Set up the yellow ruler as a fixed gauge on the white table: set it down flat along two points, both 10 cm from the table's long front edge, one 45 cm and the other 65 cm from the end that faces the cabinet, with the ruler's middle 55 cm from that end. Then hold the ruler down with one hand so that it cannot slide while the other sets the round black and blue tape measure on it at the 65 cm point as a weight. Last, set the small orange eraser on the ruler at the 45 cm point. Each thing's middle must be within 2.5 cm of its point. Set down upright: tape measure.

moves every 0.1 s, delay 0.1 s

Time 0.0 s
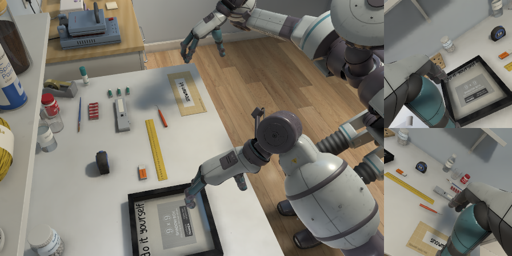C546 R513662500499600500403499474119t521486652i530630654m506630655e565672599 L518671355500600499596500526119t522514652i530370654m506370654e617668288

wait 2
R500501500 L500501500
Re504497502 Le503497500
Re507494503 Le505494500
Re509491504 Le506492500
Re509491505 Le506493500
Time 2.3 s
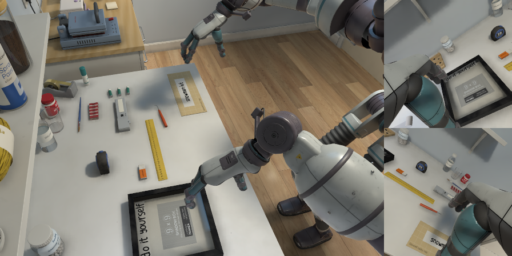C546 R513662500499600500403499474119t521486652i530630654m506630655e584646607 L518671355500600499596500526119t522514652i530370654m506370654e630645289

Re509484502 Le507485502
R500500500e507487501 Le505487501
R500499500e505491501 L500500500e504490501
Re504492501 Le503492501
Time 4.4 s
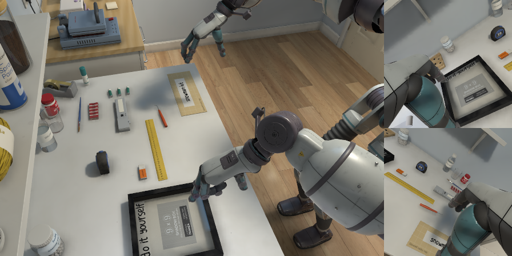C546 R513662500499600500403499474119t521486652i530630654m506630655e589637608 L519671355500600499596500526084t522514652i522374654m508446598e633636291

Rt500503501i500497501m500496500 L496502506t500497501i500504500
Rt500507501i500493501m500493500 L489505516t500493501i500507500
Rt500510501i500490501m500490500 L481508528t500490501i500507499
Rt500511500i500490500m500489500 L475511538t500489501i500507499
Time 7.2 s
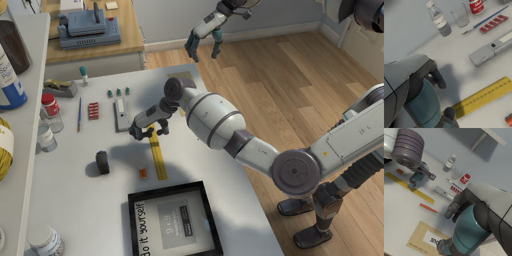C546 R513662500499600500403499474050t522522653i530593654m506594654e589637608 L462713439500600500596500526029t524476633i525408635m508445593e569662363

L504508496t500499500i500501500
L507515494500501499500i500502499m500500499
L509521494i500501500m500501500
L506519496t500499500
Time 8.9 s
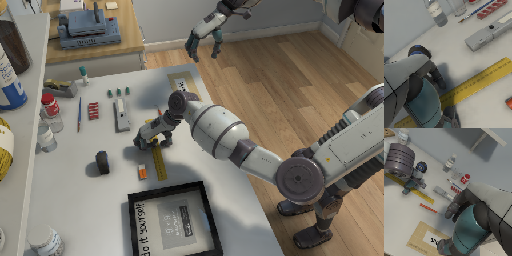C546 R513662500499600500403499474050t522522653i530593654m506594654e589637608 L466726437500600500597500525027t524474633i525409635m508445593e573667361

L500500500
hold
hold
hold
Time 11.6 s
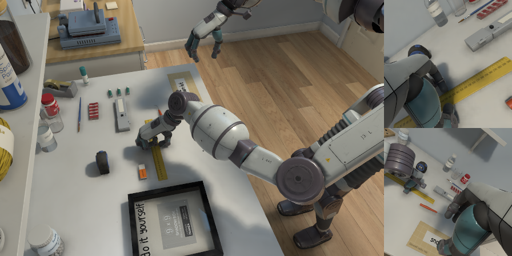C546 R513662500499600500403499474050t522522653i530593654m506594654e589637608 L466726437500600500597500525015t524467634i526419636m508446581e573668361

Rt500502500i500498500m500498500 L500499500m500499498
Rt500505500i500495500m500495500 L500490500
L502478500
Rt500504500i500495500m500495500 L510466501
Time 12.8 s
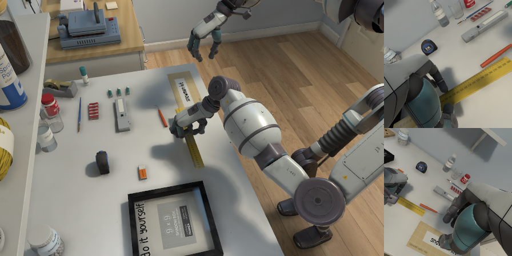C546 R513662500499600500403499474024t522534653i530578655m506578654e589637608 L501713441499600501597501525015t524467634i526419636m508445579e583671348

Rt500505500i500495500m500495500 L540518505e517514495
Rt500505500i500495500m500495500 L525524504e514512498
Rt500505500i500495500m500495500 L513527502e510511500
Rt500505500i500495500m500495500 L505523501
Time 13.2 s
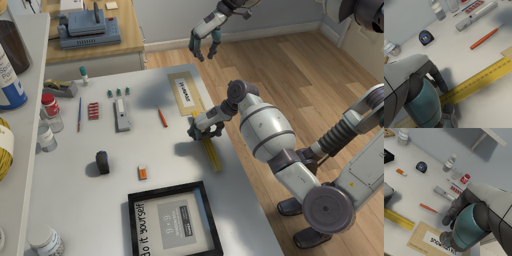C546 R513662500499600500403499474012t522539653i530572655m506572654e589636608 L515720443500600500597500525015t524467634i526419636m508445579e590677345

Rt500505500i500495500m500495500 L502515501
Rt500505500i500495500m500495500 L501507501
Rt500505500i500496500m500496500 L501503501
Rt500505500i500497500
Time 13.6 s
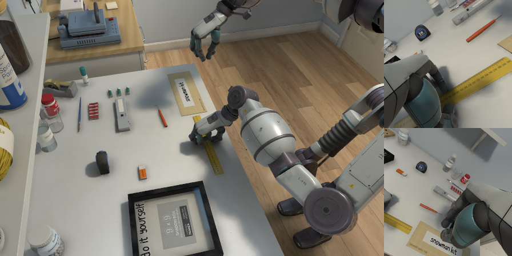C546 R513662500499600500403499474002t522544653i530567655m506567655e589637608 L516726443500600500597500525015t524467634i526419636m508445579e592679346

Rt500505500
Rt500502499i500498499 Lt500492497i501509496
Rt501508497i500494497m500497498 Lt500498499i500502499
Rt501515495i500489496m500495498 Lt500501500i500499500
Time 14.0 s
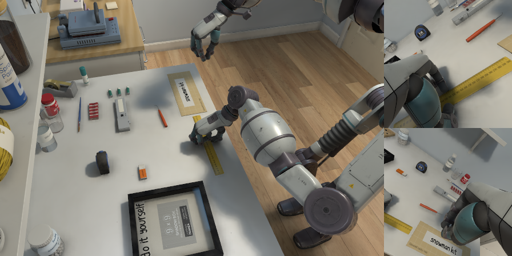C546 R513662500499600500403499474000t522549653i530565655m506564655e589637608 L516726443500600500597500525015t524467634i526419636m508445579e592679346

Rt500507498i500495498m500498499
Rt500502500i500498500m500501501 Lt500502500i500499500
Rt500501499 Lt500503500i499496500m500501503
Rt500501499 Lt500505500i499493500m500501505
Lt500508501i499491499m500500507
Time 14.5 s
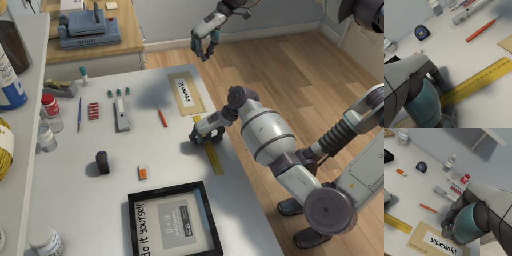C546 R513662500499600500403499474000t521550653i530565655m506563654e589637608 L516726443500600500597500525018t524469634i526418636m508445579e592679346

Li499490499m500500508
Lt500503499i499494499m500500507
Rt501503500 Li500498500m500500506
hold
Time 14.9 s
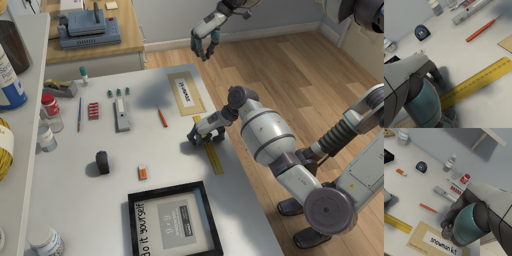C546 R513662500499600500403499474000t521549653i530564655m506563654e589637608 L516726443500600500597500525030t524477634i524407635m508446589e592679346

L500496500m500500502
L500485500m500500501
L498473499e492490497
L492462497e487484497
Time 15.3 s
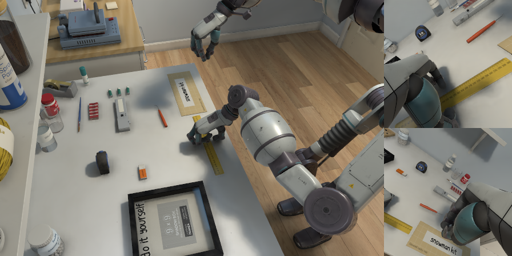C546 R513662500499600500403499474000t521549653i530564655m506563654e589637608 L516724443500600500597500525030t524476633i525407635m508446592e592679346

L482461492e484481496
L467471487500500500500e485482497
L455485482e486483498
L448492480e487484500
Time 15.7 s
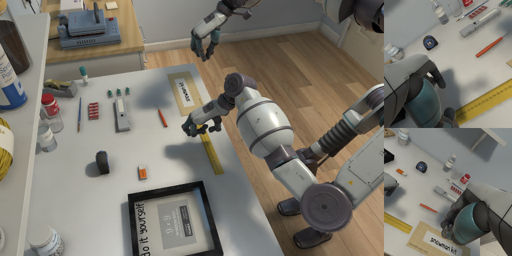C546 R514662500499600500403499474000t521549653i530564655m506563654e589637608 L509710440500600500597500525030t524476633i525407635m508446593e586672344

L447495480e487485502
L448495480500499501500e487486503
L448495480e486486505
L448495480e485486506
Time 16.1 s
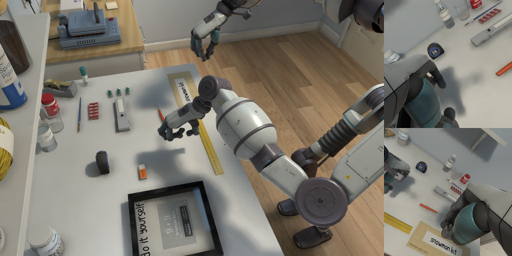C546 R513662500499600500403499474000t521549653i530564655m506563654e589637608 L488707432501600500597499526030t524476633i525407635m508446593e580666345

L448495480e485486508
L448495480e485485510
L448495480e484485513
L448495480500499501500e483485515
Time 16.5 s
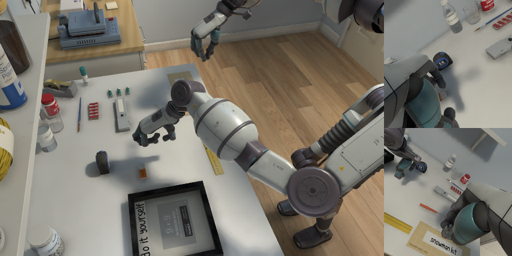C546 R513662500499600500403499474000t521549653i530564655m506563654e589637608 L467705424501600500596499526030t524476633i525407635m508446593e574660349

L449496480e482485518
L448495480e481483520
L449495481e481482522
L454496482e482483524
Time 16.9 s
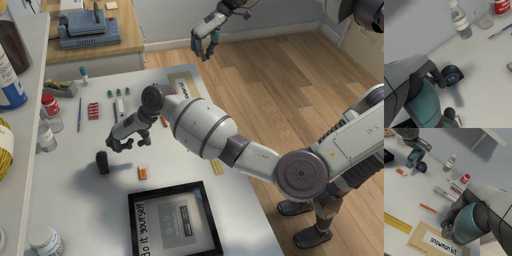C546 R513662500499600500403499474000t521549653i530564655m506563654e589637608 L446702416501600500596499527030t524476633i525407635m508446593e566652356

L459496484e484484524
L465497487e486485523
L471498490
L477499492
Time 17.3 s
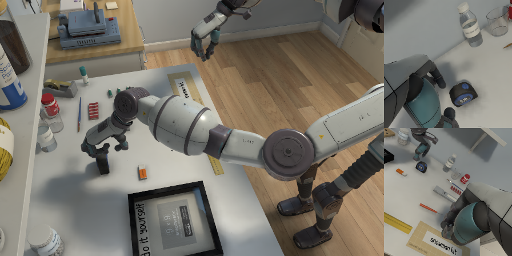C546 R513662500499600500403499474000t521549653i530564655m506563654e589637608 L429700409501600500596499527030t524476633i525407635m508446593e559645367

L484499494
L492500497
hold
L500500500500499501500
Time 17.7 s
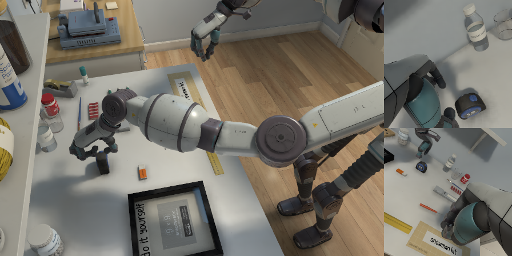C546 R513662500499600500403499474000t521549653i530564655m506563654e589637608 L422700406500600500596499527030t524476633i525407635m508446593e555642373

hold
hold
L500501501
hold
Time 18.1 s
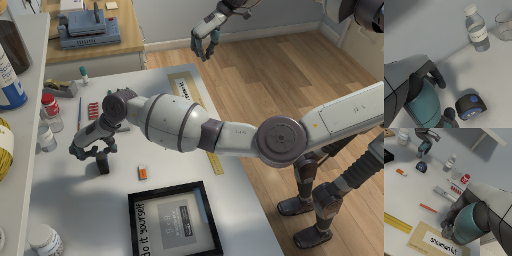C546 R513662500499600500403499474000t521549653i530564655m506563654e589637608 L422700406500600500596500528030t524476633i525407635m508446593e556642372

hold
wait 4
L500511506t500498500i500503500
L501522512499501500500t500497500i500503499
L501530514t500499500i500501500
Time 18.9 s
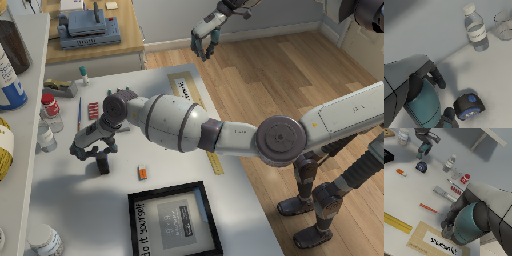C546 R513662500499600500403499474000t521549653i530564655m506563654e589637608 L422702408500600501596500528028t524475633i525409635m508446593e556642373

L499528509t500498500i500502500
L498524507500500500500t500499500i500500501
L499518505
L500509502
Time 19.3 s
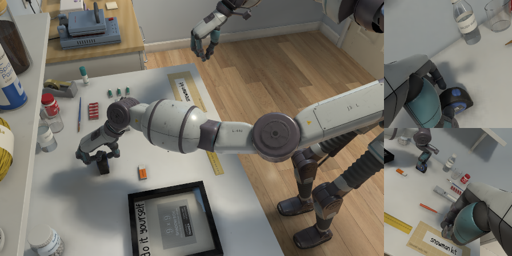C546 R513662500499600500403499474000t521549653i530564655m506563654e589637608 L421713411500600500596500527025t524473633i525410635m508446593e556646380

hold
Lt500501500
hold
hold
hold
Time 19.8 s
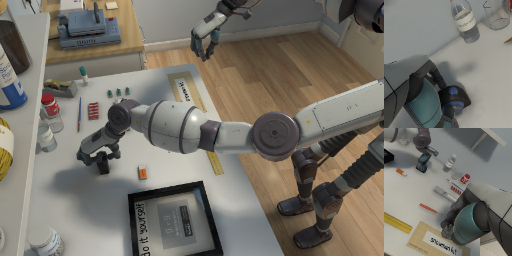C546 R513662500499600500403499474000t521549653i530564655m506563654e589637608 L422715412500600500596500527026t524473633i525410635m508446593e556647381

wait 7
Lt500498500i500502500
Lt500495500i500505500
Li501505500
Lt500496500i501505500
Li501505500
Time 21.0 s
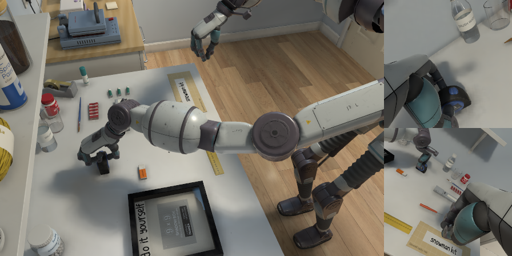C546 R513662500499600500403499474000t521549653i530564655m506563654e589637608 L422715412500600500596500527020t524470633i525414635m508446593e556647381

Lt500503500i500505500
Li500505500
Lt500501500i500501500
Lt501494499i501504498m500500498
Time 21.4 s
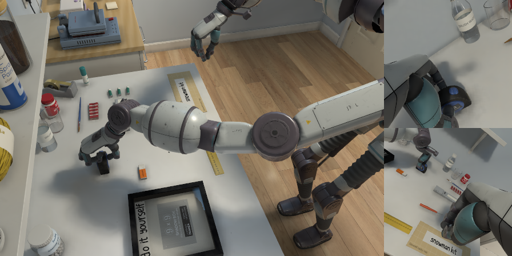C546 R513662500499600500403499474000t521549653i530564655m506563654e589637608 L422715412500600500596500527019t524472633i526420636m508446593e556647381

Lt501488497i502508496m500501496
L500499500t501485495i502512494
L499489500m500500496
L501477500t501487496i502514494m500500496e498491489
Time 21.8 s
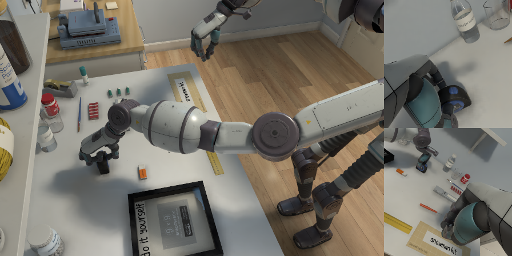C546 R513662500499600500403499474000t521549653i530564655m506563654e589637608 L422715412500600500596500527014t525467633i526420635m508447589e556647381

L508464500m500500496e501490476
L520462501m500500496
L536472501m500500496
R500501498 L550487502
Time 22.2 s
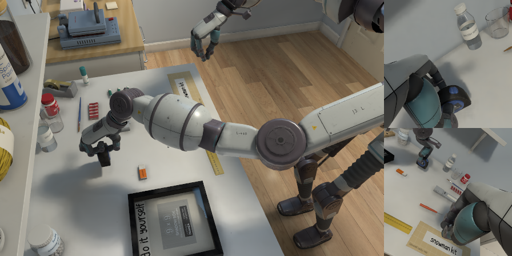C546 R513662500499600500403499474000t521549653i530564655m506563654e589636608 L426701412499600499596501527013t525467633i526420636m508446584e557645373

R499511492500497500500 L558498502m500500497e527520452
R497521484500493500500 L559499502e527517456
R495533477500490500500 L559499503m500499498e527515461
R494540471500488500500 L559500503e527515466
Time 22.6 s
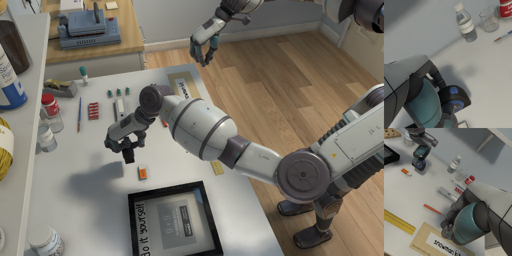C546 R512667496499600500405499468000t521549653i530564655m506563654e588641606 L449700413498600499596502527013t525466633i526420636m508446580e567652353

R493546468500487500500 L559500503501501498500m500498498e526513469
R493546466500486500500 L559499503e526511472
R493546467500485500500 L559499503e526510474
R494545468500485500500 L559499503e525509477
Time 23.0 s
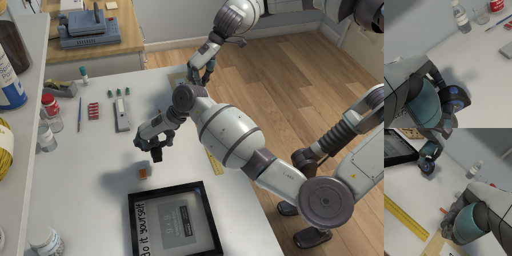C546 R509686483500600500413500451000t521549653i530564655m506563654e585656597 L473700415499600500596501527014t525466633i526420636m508444578e578658340

R496546472499487500500 L559500503e525509478
R498545475499489500500 L559500503e524509480
R502544481500492500500 L559499503e524508481
R505541486500495500500 L559500503e523508483
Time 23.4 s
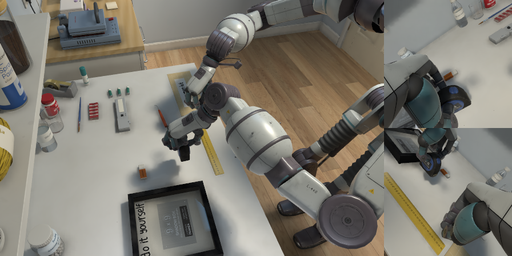C546 R508704472500600500423501436000t521549653i530564655m506563654e583667588 L497700416499600500596501527014t525466633i526420636m508444578e589662331

R506534491499497501500 L555500503e522507485
R505528494499497501500 L549505503e520508488
R504521496 L535512503
R502515497500499500500 L523521503
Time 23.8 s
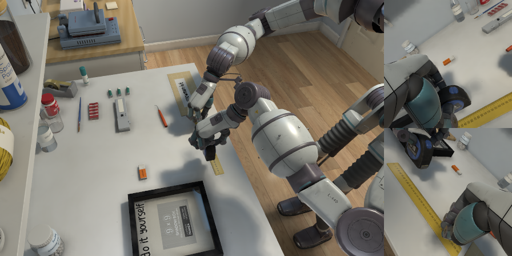C546 R510718468500600500426500432000t521549653i530564655m506563654e586673585 L518701417499600500596501527014t525466633i526420636m508444578e598665324

R501508498 L512523502
L507519502500501499500
Rt501510497i499493497m500498499 L502510501
Rt502518493i499488494m500495497
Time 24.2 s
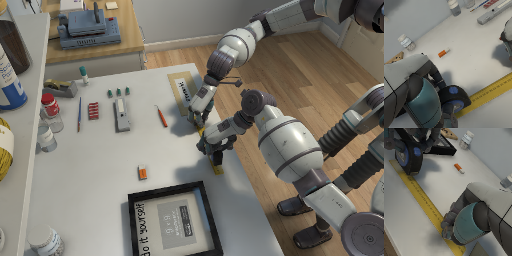C546 R510720467500600500427500432000t521549653i530564655m506563654e586674584 L523709418500600500597500526014t525466633i526420636m508444578e603669324

Rt503521492i499486494m500494497
Rt504522491i499486494 L500499500
hold
R500503500
Rt504520492
hold
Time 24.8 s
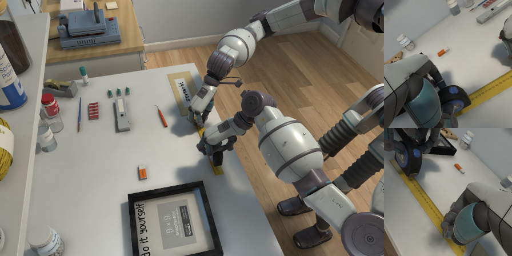C546 R510720467500600500427500432000t520552652i530563654m506561653e586674584 L523710418500600500597500526014t525466633i526420636m508444578e603670324

hold
L499501500
R500504500 L499503499500499500500
L499504499
L499504500
L499504500
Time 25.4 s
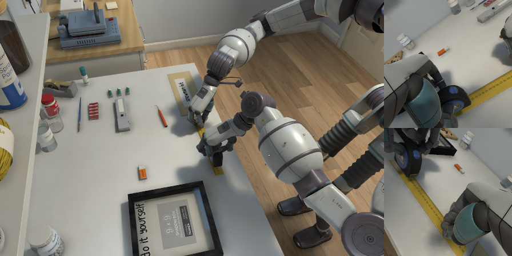C546 R510720467500600500427500432000t520552652i530563654m506561653e587674584 L523711418500600500596500526014t525466633i526420636m508444578e604670324

L500505500
L500505500e500499499
L500504500
L499504500
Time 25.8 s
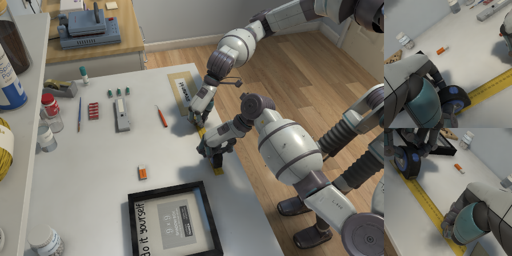C546 R510720467500600500427500432000t520552652i530563654m506561653e586674584 L523713418500600500596500526014t525466633i526420636m508444578e604671324

L499504500
L499504500
L499504499
L500500500
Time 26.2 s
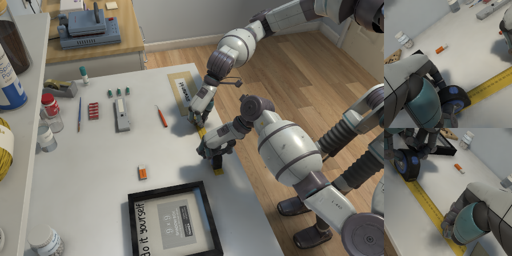C546 R510720467500600500427500432000t520552652i530563654m506561653e586674584 L523715418500600500596500526014t525466633i526420636m508444578e605671324

hold
hold
hold
hold
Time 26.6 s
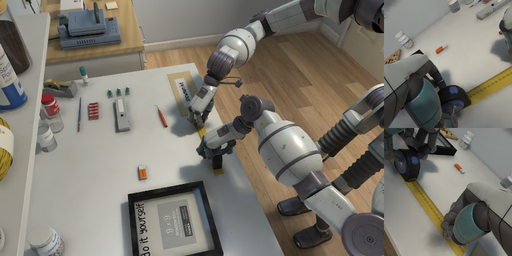C546 R510720467500600500427500432000t520552652i530563654m506561653e586674584 L523715418500600500596500526014t525467633i526420636m508444578e605671324

hold
Lt500489496
Lt500494498i501507497
Lt500501500i500501500
Li500499500
Lt500501500
Lt500501500i500499500
Lt500502500i500499500
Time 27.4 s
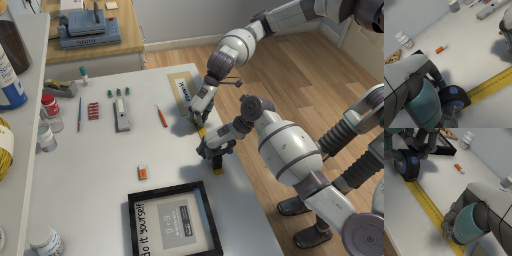C546 R510720467500600500427500432000t520552652i530563654m506561653e586674584 L523714418500600500596500526017t524468634i526418636m508444578e605671324

Lt500506500i499494499m500500502
Lt500509499i499490499m500501507
Lt500508501m500502509
Lt500503500m500502509
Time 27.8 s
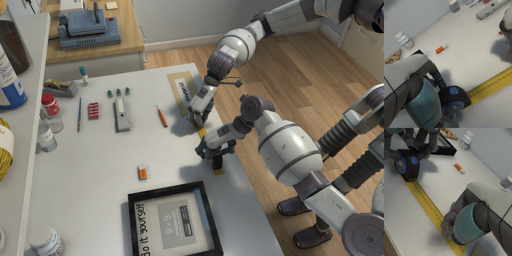C546 R510720467500600500427500432000t520552652i530563654m506561653e586674584 L523714418500600500596500526028t524476633i525411635m508445583e605671324

Lt500499500m500500507
Lm500500505
L499494500
L499483499m500500502
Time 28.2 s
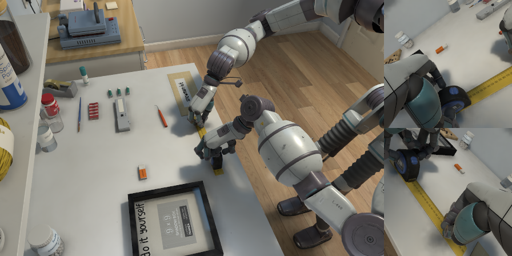C546 R510720467500600500427500432000t520552652i530563654m506561653e586674584 L523714418500600500596500526029t524476634i525408635m508446592e605671324

L494471498
L487465497e485485499
R500498501 L472473493e482483501
R500487501 L457490489e483487504
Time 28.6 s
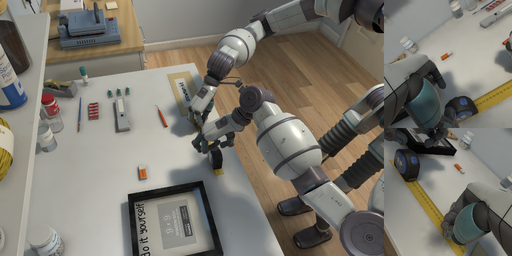C546 R510720467500600500427500432000t520552652i530563654m506561653e586674584 L519703417500600500596500526029t524476634i525408635m508446593e601668324

R496474505 L448502487e484491507
R492465513500501500500 L445505486e483492509
R485468527500503500500 L446506486e483493510
R480477539500506500500 L446507486e483493511
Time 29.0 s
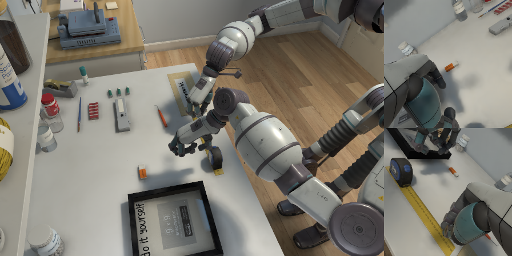C546 R508709471500600500426500433000t520552652i530563654m506561653e585670587 L499703411501600500596499527029t524476634i525408635m508446593e594663326

R475485547500509500500 L446507487500501501500e482494513
R473488549500509499500 L445506486e481493515
R474489548500508499500t504517494i499488495m501497499 L449506487e482494516
R475488545501507500500t502509496i500494497m500499499 L453505488e483493516
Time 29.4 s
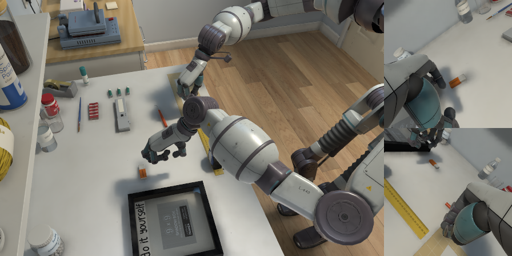C546 R498703489500600500419500441000t520552652i530563654m506561653e587659596 L477705406502600500597499526029t524476634i525408635m508446593e586660332

R480490540501507500500t501501499i501499499m500502500 L460508490e485496515
R482491534500506500500t501499500i501500500m500502501 L468513492e489500513
R486494528500505500500t501499500 L478516494e493503510
R488494522500504500500 L486515496e497503508
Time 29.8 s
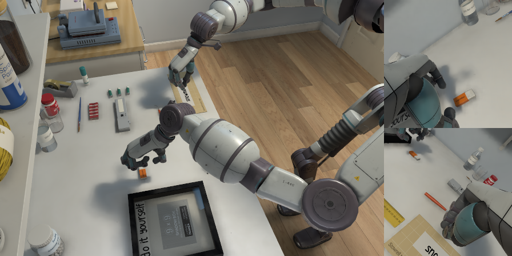C546 R491699503501600500414500448000t520551652i531564654m506563653e589649603 L463708402501600500597499526029t524476634i525408635m508446593e580658338

R493497514 L492512498
R496498506
R500501501
hold
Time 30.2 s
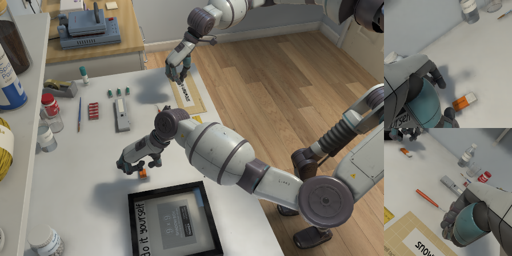C546 R488697510501600500413500451000t520549652i531564655m506563654e590645605 L459712401501600500597499526029t524476634i525408635m508446593e578659341

hold
Rt501498500i500503500m500504500 L499506503t500497500i500504500
Rt501484501i501515502m500513500 L498516507500499501500t500496499i501505500
Rt501475502i501529502m500527502 L497524510
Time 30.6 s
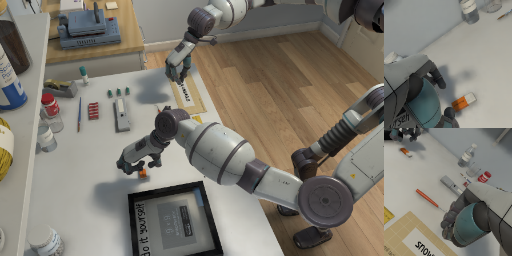C546 R488697510500600500413500451000t520548652i531566655m506565654e590645605 L458713402500600500597500526027t524475634i525410635m508446593e578659341

Rt501471501i499529500m500529501 L497526510t500496500i501504500
Rt500480500m500519500 L497522507t500496500
Ri499510498m500512498 L499517506i500502500
Rm500506499 L500511503i500503499m500500499e499502503
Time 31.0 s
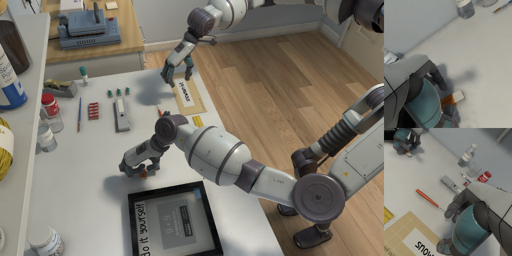C546 R488698510501600500413500451056t521519654i530596655m506595655e590645605 L457723405500600500596500526020t525470633i526415635m508446593e578664346

Lt500501500i499500500m500499500
Rm500501500 Lt500501500i500501500m500499500
Lt499500500i500499501m500500501
Lt499500500
Lt499497500i500503500
R500500500 Lt500495500i500505500
